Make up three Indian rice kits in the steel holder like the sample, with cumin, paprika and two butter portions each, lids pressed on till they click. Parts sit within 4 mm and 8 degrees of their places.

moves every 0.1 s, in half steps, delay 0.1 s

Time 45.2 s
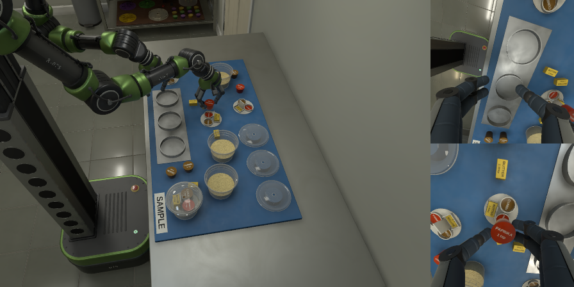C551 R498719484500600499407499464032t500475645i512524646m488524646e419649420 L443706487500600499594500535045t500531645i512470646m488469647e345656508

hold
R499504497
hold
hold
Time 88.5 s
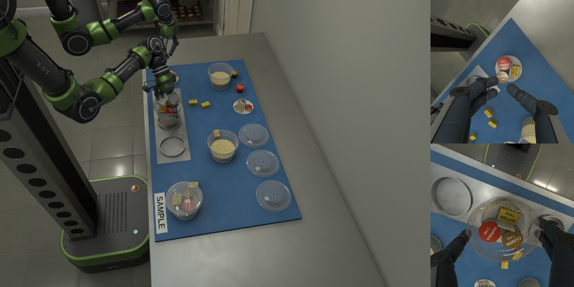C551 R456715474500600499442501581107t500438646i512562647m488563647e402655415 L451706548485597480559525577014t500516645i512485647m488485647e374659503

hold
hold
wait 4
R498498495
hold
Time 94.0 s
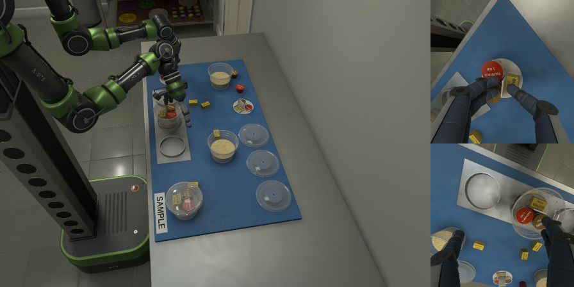C551 R469709459501600501442500581126t500425646i512574647m488574647e402657407 L451730548485597481559524577014t500516645i512485647m488485647e374659503

hold
hold
Li500499500
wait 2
Lt500495500i500505500m500505500
hold
Lt500495500i500506500m500505500
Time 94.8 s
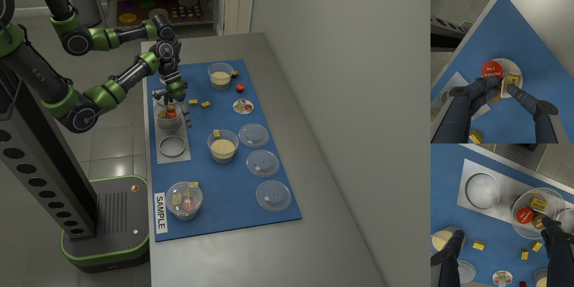C551 R469709459501600501442500581126t500425646i512574647m488574647e402657407 L451730548485597481559524577013t500516645i512485647m488486647e374659503

Lt500495500i500506500m500506500
Lt500495500i500506500m500505500
Lt500501500i500506500m500506500
Lt500498499i500502499m500502499
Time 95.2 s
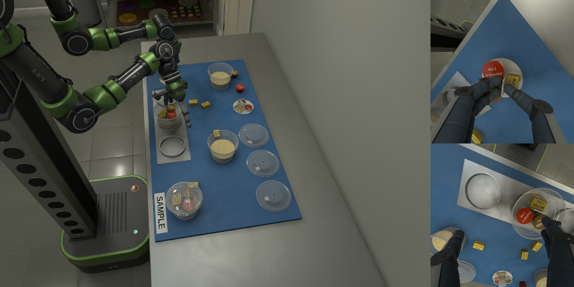C551 R469709459501600501442500581126t500425646i512574647m488574647e402657407 L451729548485597481559524577002t500510646i512491647m488492647e374659503

Lt500493497i500503498m500504498
L499502497t500489495i500506497m500506497
L499500497t500489495i500507497m500507497
R504492491 L499492497t500489495m500508497
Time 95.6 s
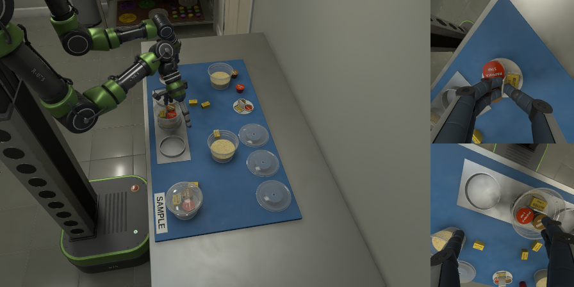C551 R469709459501600501442500581126t500425646i512574647m488574647e402657407 L451729548485597481559524577000t500509645i512493646m488493646e374659503

R517482479 L499478497
R540474453 L509458495503490499500i500507497
R569472420 L525436494507472499500
R592478391 L545426490510454498500
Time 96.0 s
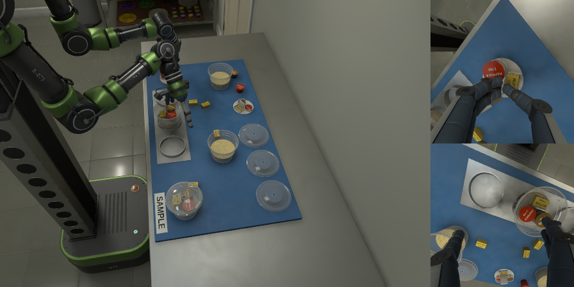C551 R471707457501600501442499581126t500425646i512574647m488574647e402657407 L451727548485597481559524577000t500509645i512493646m488493647e374659503

R608484374 L561426489510440498500
R614492368 L570436487510432498500
R616496367498500499500 L575446487508428497500
R614498366 L575454487508428497500
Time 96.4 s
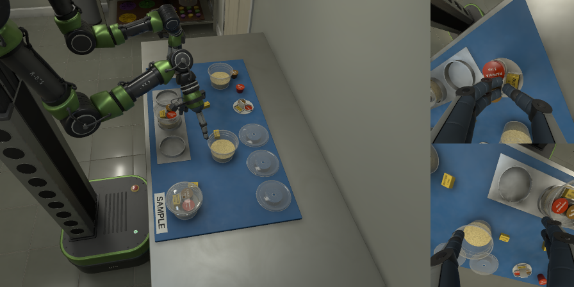C551 R487704439500600502442499581126t500425646i512574647m488574647e406657403 L460716546492598483534519592000t500509645i512493646m488493647e379659505

R614500366 L574460489506426496500
R615502364498500499500 L572464488504426495500
R617504365 L572468488503426495500
R617506365 L575472487502426496500
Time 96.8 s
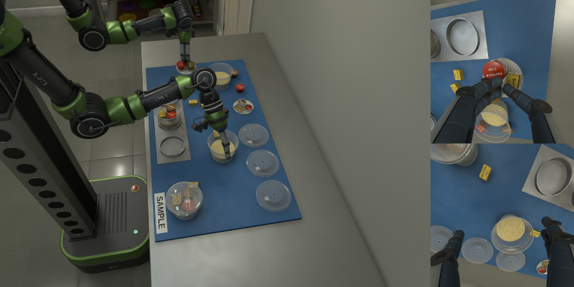C551 R506704418500600501442499581126t500425646i512574647m488574647e415655401 L472709545500599485495515599000t500509645i512493646m488493647e391656507

R616506367 L575474487500426496500
R611506373 L574476489498426495500
R601506384 L572480488496426494500
R580506405 L571484490494426493500
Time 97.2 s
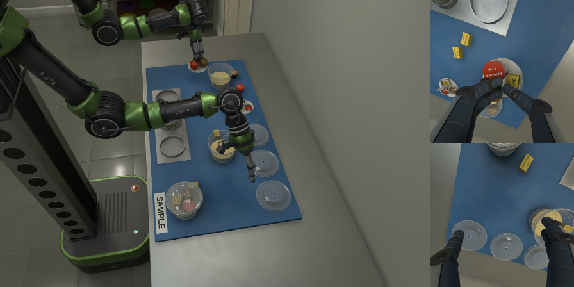C551 R525706396499600501442499581126t500425646i512574647m488574647e429650397 L485705543509599487456516588000t500509645i512493646m488493647e404652510

R558502430 L572488488493426492500
R536500457 L571492490492428494500
R517498477 L567498490490432493500
R504498491498500499500 L560506491490440493500
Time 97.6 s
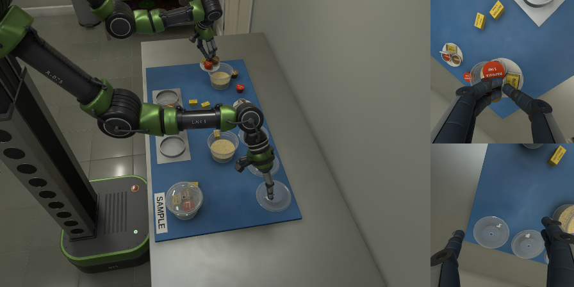C551 R537707383500600501442499581126t500425646i512574647m488574647e440644393 L497704541518598489425521563000t500509645i512493646m488493647e416646513

L548516492490450493500
R497498501 L533522496494464495500
L519524498
L507518499
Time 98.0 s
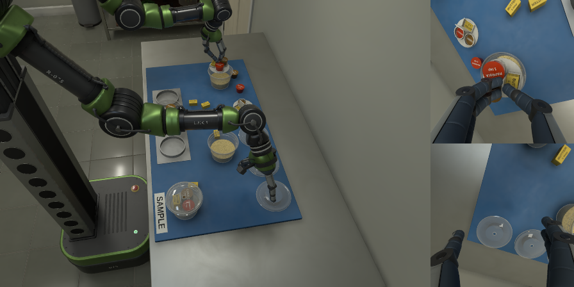C551 R538707382500600500442500581126t500425646i512574647m488574647e440643393 L506706539524597490411526537000t500509645i512493646m488493647e425639515

L500514500
hold
Lt500491496i500508497m500509496
hold
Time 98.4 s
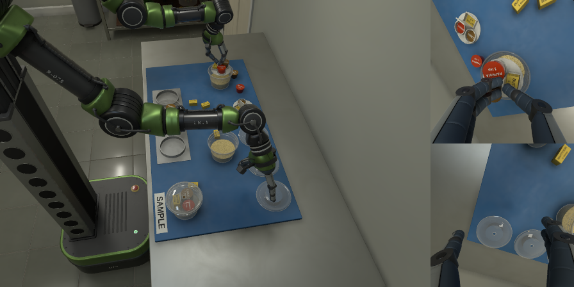C551 R537707382500600500442500581126t500425646i512574647m488574647e440643393 L508709539525596491409527533000t500509645i512493646m488493647e426638516

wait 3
R497498501
hold
hold
R497498501 L496514500498498499500
L494530499497498501500
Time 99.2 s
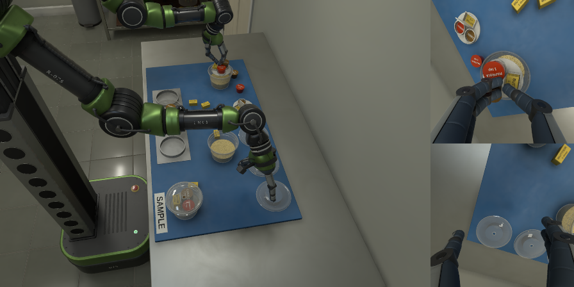C551 R537707382500600500442500581126t500425646i512574647m488574647e440643393 L508709539525596491410527533000t500509645i512493647m488493646e426638516

L494542499
L496544500
L496542498
L496536498
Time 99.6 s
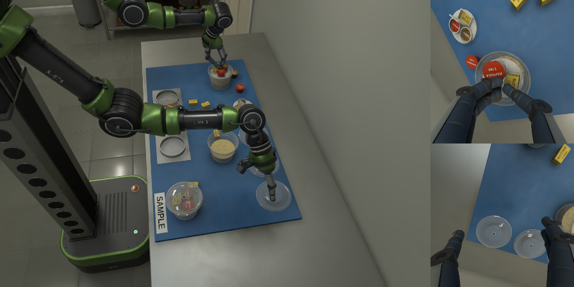C551 R537707382500600500442500581126t500425646i512574647m488574647e440643393 L507715539525596490409526532000t500509645i512493647m488493646e428637516

L498526499
L497516501
L496508500
hold
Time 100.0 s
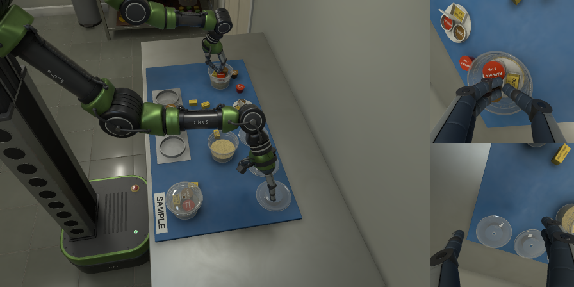C551 R537707382500600500442500581126t500425646i512574647m488574647e440643393 L507720539525596490409527532000t500509645i512493647m488493646e430635517

hold
hold
Lt500493497i500506497m500507497
L498496499t500498499i500502499m500502499
L498494499t500501500i500499500m500499500
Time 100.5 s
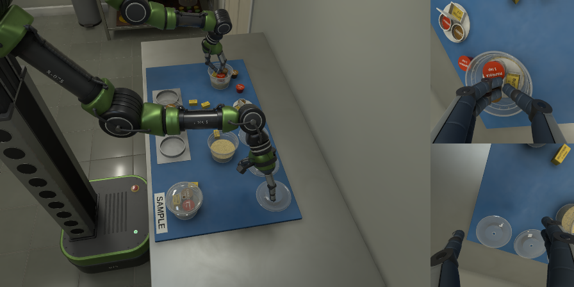C551 R537707382500600500442500581126t500425646i512574647m488574647e440643393 L507721540525596490409527532000t500509645i512493647m488493646e430635517

L498492499t500502500i500498500m500498500
L498492499t500502500i500497500m500497500
L496490498
L496480500i500498500m500498500
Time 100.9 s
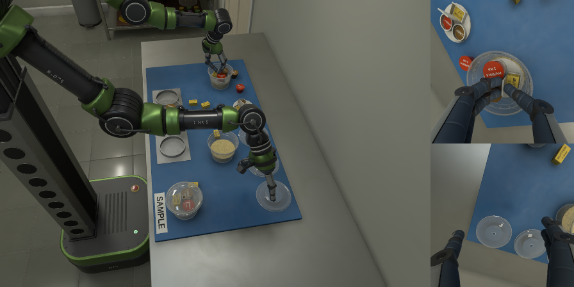C551 R537707382500600500442500581126t500425646i512574647m488574647e440643393 L507720540525596490409527532003t500511645i512491647m488491647e430635517

L496468498m500498500
L494458493500508500500i500499500
L493454486503518499500t500501500
L490462471507540499500
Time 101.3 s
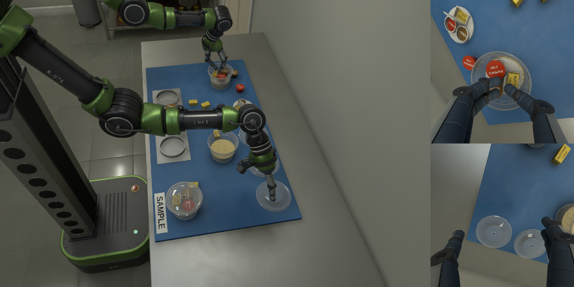C551 R537707382500600500442500581126t500425646i512574647m488574647e440643393 L507716539524596490409526533006t500512645i512489647m488489647e428637516

L485472457510560498500
L483484448512574497500
L481492442513580495500
L481500442514582493500
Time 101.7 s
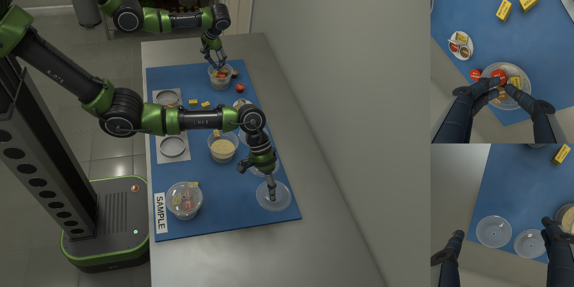C551 R537707382500600500442500581126t500425646i512574647m488574647e440643393 L506711534522597487422525558007t500513645i512489647m488488647e422642512

L481504442512584493500
L481508442512586493500
L480510444510586494500
L480514444511584492500
